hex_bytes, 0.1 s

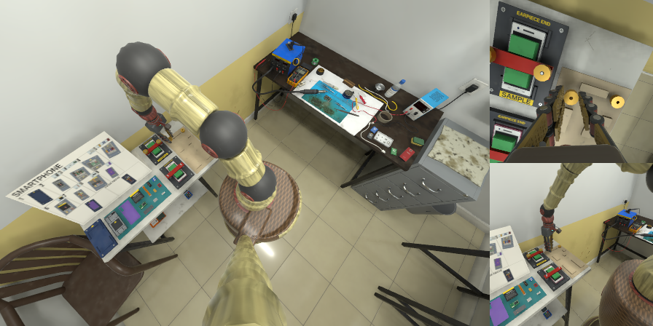R -450 860 494, 0 100 0, 38 0 92, 25. Camera 1736, 1 93 36, 100 -1 0

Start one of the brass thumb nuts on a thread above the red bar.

7C975C7667F37F5572D89
